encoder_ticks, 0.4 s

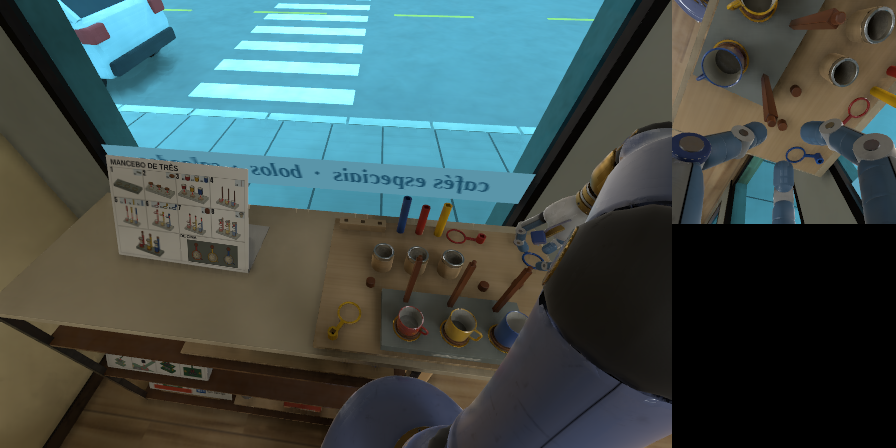R joints -43 6 -80 105 14 67 -42, 412 -189 264, 17 2 -98, 98 1 17, 33, tips 0 -25 146, 21 12 146, -22 12 146. Torso joints 573. Base. Camera 18 160 699, 69 9 -71, 12 -99 0
1553,2121,1137,3246,2207,2806,1574,33,0,-25,146,21,12,146,-22,12,146,573,0,0,2048

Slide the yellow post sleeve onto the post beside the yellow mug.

1704,2322,1255,3125,2377,2872,1532,38,0,-27,146,24,13,146,-24,14,146,573,0,0,2048
